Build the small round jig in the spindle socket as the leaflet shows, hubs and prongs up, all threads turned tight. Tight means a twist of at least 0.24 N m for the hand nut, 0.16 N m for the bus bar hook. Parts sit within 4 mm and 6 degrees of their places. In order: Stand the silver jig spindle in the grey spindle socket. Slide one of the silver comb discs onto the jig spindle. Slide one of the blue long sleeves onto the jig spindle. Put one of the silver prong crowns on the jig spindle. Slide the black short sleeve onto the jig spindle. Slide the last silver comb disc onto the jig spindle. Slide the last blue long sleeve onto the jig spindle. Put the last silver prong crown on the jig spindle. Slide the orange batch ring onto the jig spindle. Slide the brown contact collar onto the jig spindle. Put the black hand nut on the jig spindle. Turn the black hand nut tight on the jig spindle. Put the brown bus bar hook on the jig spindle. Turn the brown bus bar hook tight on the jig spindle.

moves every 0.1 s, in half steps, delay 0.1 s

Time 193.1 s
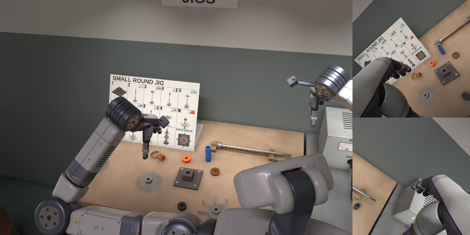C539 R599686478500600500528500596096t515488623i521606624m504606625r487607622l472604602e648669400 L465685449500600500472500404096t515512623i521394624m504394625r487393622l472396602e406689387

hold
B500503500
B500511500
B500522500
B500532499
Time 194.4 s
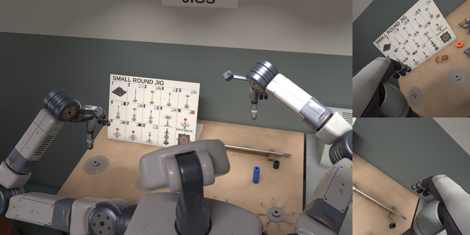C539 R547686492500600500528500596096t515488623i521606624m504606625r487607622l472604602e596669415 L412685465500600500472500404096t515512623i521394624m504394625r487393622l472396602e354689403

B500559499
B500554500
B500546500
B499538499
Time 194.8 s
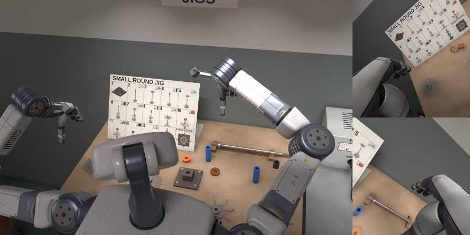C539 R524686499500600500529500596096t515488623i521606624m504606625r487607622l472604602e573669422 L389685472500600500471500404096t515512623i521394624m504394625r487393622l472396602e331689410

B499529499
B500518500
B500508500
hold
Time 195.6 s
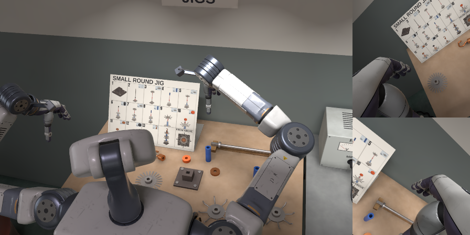C539 R516686501500600500529500596096t515488623i521606624m504606625r487607622l472604602e565669424 L382685474500600500471500404096t515512623i521394624m504394625r487393622l472396602e323689413

hold
hold
hold
hold
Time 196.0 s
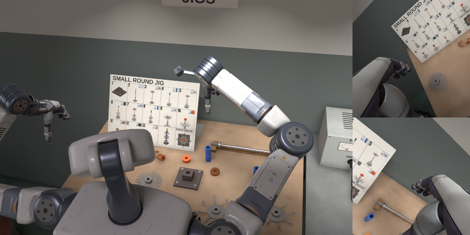C539 R516686501500600500529500596096t515488623i521606624m504606625r487607622l472604602e565669424 L382685474500600500471500404096t515512623i521394624m504394625r487393622l472396602e323689413

hold
hold
Li498500500m500512501r500507501l500501500
Li496500500m500543488r500533498l502518507
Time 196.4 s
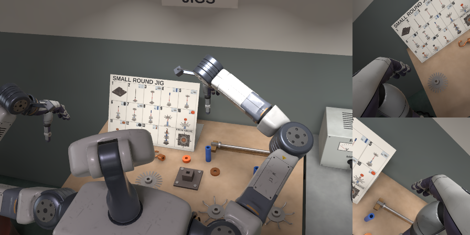C539 R516686501500600500529500596096t515488623i521606624m504606625r487607622l472604602e565669424 L381685474500600500471500404096t515512623i521394624m504396626r487395622l472396602e323689413

Li495500500m501558464r502561474l505549500
Lm502544455r502555453l507562474
Li498500500m502520465r504531452l505544455
Lm501505485r502507473l503515461
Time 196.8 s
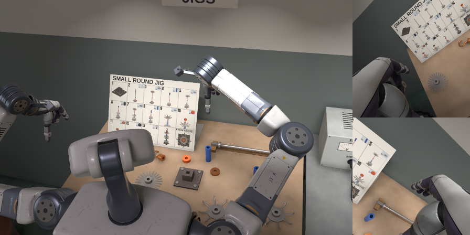C539 R516686501500600500529500596096t515488623i521606624m504606625r487607622l472604602e565669424 L381685474500600500471500404072t515512623i516396624m506455582r490459579l478461581e323689413

Lm500502493r500501491l501500480
Lm500500496r500500495
Lm500500497r500499496l501500496
Ri501500500r500494501l500499500 Ll500500498
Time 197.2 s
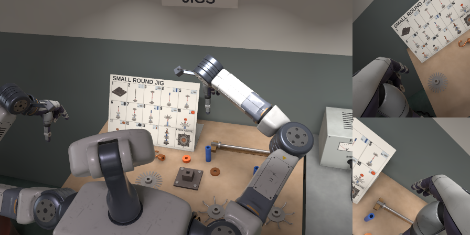C539 R516686501500600500529500596096t515488623i521606624m504606625r487607622l472604602e565669424 L381685474500600500471500404072t515512623i516395624m506456575r490460568l479461561e323689413

Ri502500500m501500500r500467498l502482507
Rm502500500r502438474l505451500 Lr500500499
Ri502500500m502500500r502445453l507438474
Rr503469452l505456455
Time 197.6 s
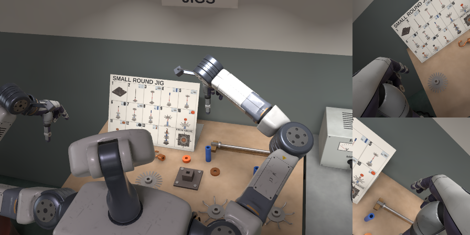C539 R516686501500600500529500596096t515488623i523605624m506606625r489546597l476554602e565669424 L381685474500600500471500404072t515512623i516394624m506457575r490460566l479461560e323689413

Rr501493472l503484459
Rr500499491l500499480
Rr500500498l500501494
Rr500500498l500501497
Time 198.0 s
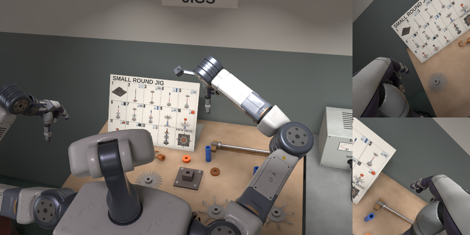C539 R516686501500600500529500596096t515488623i524605624m506606625r490539570l478539561e565669424 L381685474500600500471500404072t515512623i516394624m506457575r490460566l479461560e323689413

R494502501500500504500
R483506502500500513500r500500498l501500499
R472512504501502522500r500500498e501508502
R462514505499502532500e507510496
R448512505499504544500r500501499e504514500
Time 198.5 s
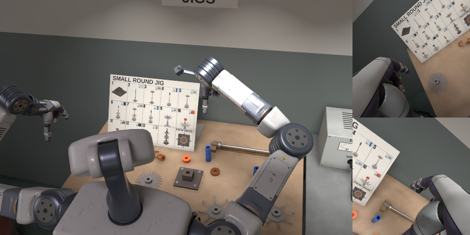C539 R511688502488599500529503596096t515488623i524605624m506606625r490539567l479539559e565671424 L381685474500600500471500404072t515512623i516394624m506457575r490460566l479461560e323689413

R437510505497506554500r500501499e508522498
R428506502494508565500e510526497
R424498502488512575500e510530497
R421486502482516585500e510538497
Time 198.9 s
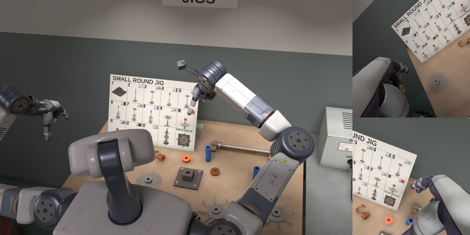C539 R496689503449586499529519594096t515488623i524605624m506606625r490540566l479539559e567676424 L381685474500600500471500404072t515512623i516394624m506457575r490460566l479461560e323689413

R425470500477520592500e512538493
R433454502470524600500e511542494
R447438508460528608500e511544492
R469426514451530615500e511544492
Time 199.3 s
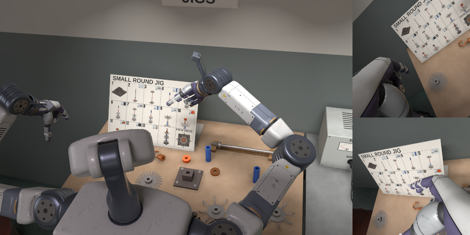C539 R479680503406533499518553583096t515488623i524605624m506606625r490540566l479539559e568684423 L381685474500600500471500404072t515512623i516394624m506457575r490460566l479461560e323689413

R497422524442530620500e512544489
R526424536435530624500e513546486
R556430549429528629500e510552485
R584448559424528632500e511552483
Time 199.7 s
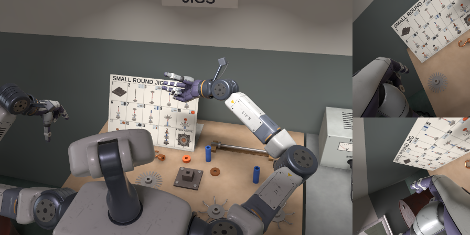C539 R480661510415454524471580552096t515488623i524605624m506606625r490540566l479539559e571694420 L381685474500600500471500404072t515512623i516394624m506457575r490460566l479461560e323689413

R611476567420526634500e510552481
R630506568420524634500
R642540569420524634500
R644574561422524633500
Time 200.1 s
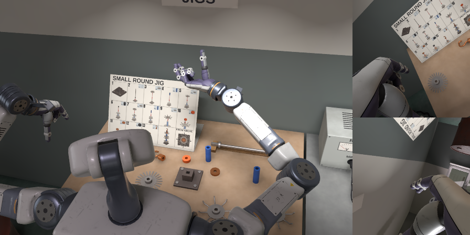C539 R506656526487432572412542524096t515488623i524605624m506606625r490540566l479539559e573703416 L381685474500600500471500404072t515512623i516394624m506457575r490460566l479461560e323689413

R639604550428526632500
R628628535432528627500e504546478
R614644518437530623500e506538477
R598650500442534616500e506534477
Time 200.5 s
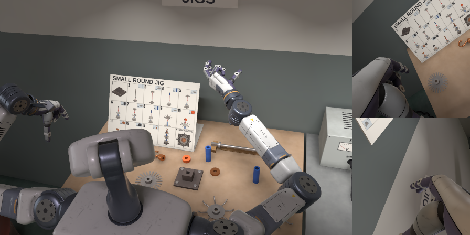C539 R537682536542494590413468539096t515488623i524605624m506606625r490540566l479539559e574712411 L381685474500600500471500404072t515512623i516394624m506457575r490460566l479461560e323689413

R577656483444536607500e504532478
R559650470449536596500e504530478
R544640463454538586500e503526480
R531628456458538577500e502522483
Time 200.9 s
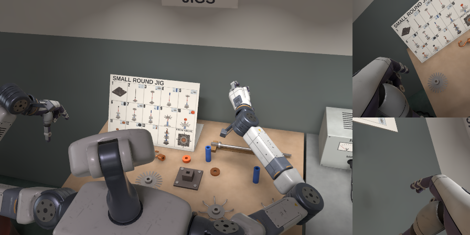C539 R553716531542561568465442574096t515488623i524605624m506606625r490540566l479539559e575719407 L381685474500600500471500404072t515512623i516394624m506457575r490460566l479461560e323689413

R520610453461536567500e502520483
R513594452466532555500e501516486
R507576458471526543500e501512488
R503560464477522533500e501510490
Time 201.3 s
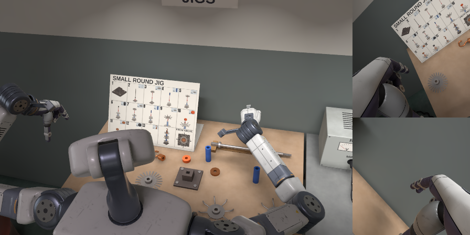C539 R556740520519590539510459590096t515488623i524605624m506606625r490540566l479539559e575722403 L381685474500600500471500404072t515512623i516394624m506457575r490460566l479461560e323689413

R501542472483518523500e501508493
R501528481488512516500e500506496
R500512491493506508500e499502498
R501504497
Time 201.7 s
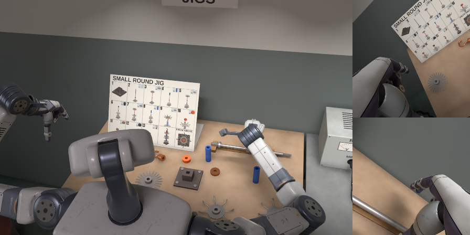C539 R556749514508596527526472592096t515488623i524605624m506606625r490540566l479539559e575724402 L381685474500600500471500404072t515512623i516394624m506457575r490460566l479461560e323689413

hold
hold
Rt500510501i500486501m500489500 L510512501499502498500t500490501i500510501
R500500500500498500500t500512501i500485501m500488500 L522526504497504495500t500488501i500511501
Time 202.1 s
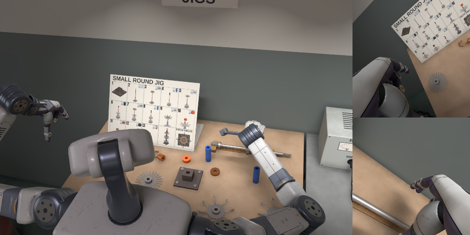C539 R555749514507596526527473592096t515490624i524602625m506604625r490540566l479539559e575724402 L382686474500600500471500404068t515510624i515397625m506457575r490460566l479461560e323689413

Rt500513501i500487500m500488500 L543548508495510491500t500486501i500514501
Rt500512500i500489500m500488500 L561566512493514488500t500488500i500513500
Rt500513500i500488500m500488500 L574580515492516486500t500487500i500513500
Rt500512500i500488500m500488500 L578588515491516484500t500487500i500512500
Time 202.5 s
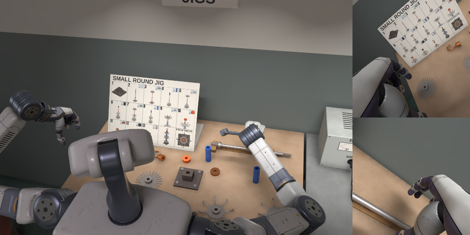C539 R555749514507596526526473593063t515507624i524583626m506587625r490540566l479539559e575724402 L394699476508600495462498407042t515493624i516416625m506457575r490460566l479461560e323689413

Rt500511500i500488500m500488500 L581590515490518482500t500488500i500512500
Rt500510500i500488500m500488500 L583592514490518482500t500490500i500505500
Rt500510500i500489500m500488500 L581590515491518484500t500497500i500505500
Rt500509500i500494500m500493500 L582590517491516484500t500498500
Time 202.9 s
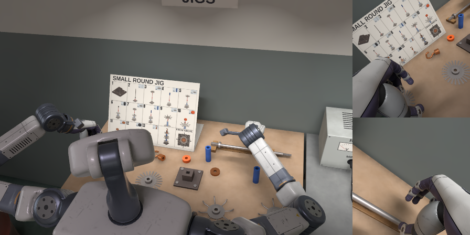C539 R555749514507596526526473593035t515520624i524568626m506572626r490540566l479539559e575724402 L412718479518597486450496413025t515481624i516425625m506457575r490460566l479461560e324686418

Rt500508500i500497500m500495500e500502500 L582592517492516481500t500502500i499500500e524458557
Rt500504500m500496500 L584592516492518481500t500492499i500508499m500500498r500500499l500500499e535438570
Rt500500499m500499500 L587596519492518481500t500497500i500502500m500500499r499500500l501500500e556420590
Rt500505499i499497499m500497499r500500499l500500499 L584598516490518482500t501491499i501509499m500500499r500500499l500500499e576420602
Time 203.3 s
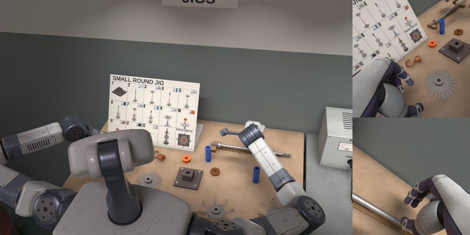C539 R555748514507596526526473593024t515527624i524565626m506566626r490540566l479539559e575724402 L429737482527593476439497421018t515477624i515431625m506457573r490460566l479461559e332674433

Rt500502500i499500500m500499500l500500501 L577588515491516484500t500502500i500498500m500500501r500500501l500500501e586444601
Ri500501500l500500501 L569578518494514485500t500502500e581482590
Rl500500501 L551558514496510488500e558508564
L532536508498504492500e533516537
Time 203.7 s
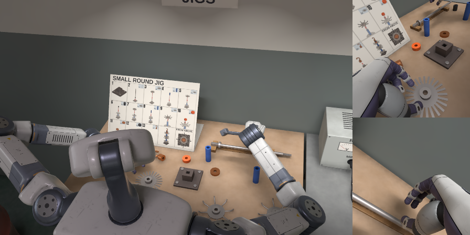C539 R556749514507596526526473593022t515529624i524565625m506565625r490540566l479539560e575724402 L444753484533589468431499428020t515478624i516429625m506457574r490460567l478461560e347669451

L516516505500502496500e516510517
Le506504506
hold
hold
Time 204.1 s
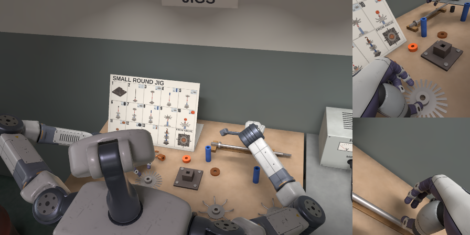C539 R555749514507596526526473593022t515528624i524566625m506565625r490540566l478539560e575724402 L446755485534588467430500428020t515478624i516429625m506457574r490460567l478461560e349670453

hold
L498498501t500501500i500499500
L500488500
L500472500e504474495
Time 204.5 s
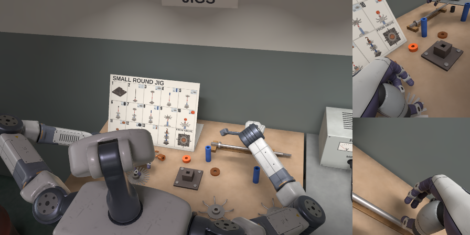C539 R555749514507596526526473593022t515528624i524566625m506565625r490540566l478539560e575724402 L446754485534588467430500428021t515478624i516428625m506457574r490460567l478461560e349669453

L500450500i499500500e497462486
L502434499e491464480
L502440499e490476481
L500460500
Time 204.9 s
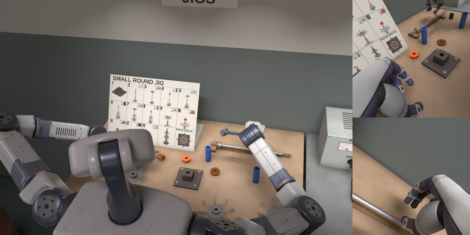C539 R556749514507596526526473593022t515528624i524566625m506565625r490540566l478539560e575724402 L446742485534588468430500428021t515479624i515428625m506457574r490460567l478461560e348662450

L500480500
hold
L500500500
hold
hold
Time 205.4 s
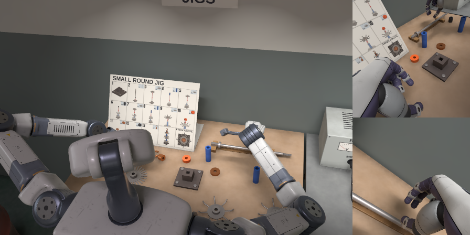C539 R555749514507596526526473593022t515528624i524566625m506565625r490540566l478539560e575724402 L446740485534588467430500428021t515479624i515428625m506457574r490460567l478461560e347662449

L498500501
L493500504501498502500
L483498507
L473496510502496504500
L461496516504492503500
